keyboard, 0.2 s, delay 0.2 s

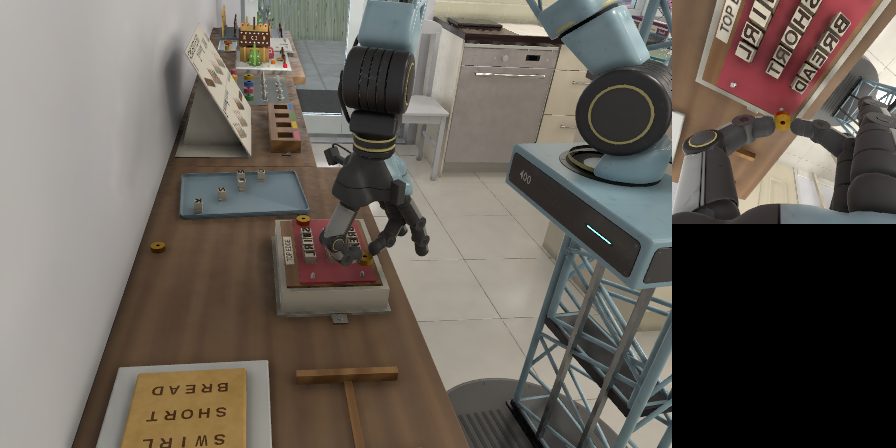R 76 451 720, 3 100 3, 80 -4 59, 18, tips 0 -23 158, 30 103 173, 0 18 160, -30 95 177. Base. Camera 545, 3 48 87, 100 -7 0

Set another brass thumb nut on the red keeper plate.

> f7 x15
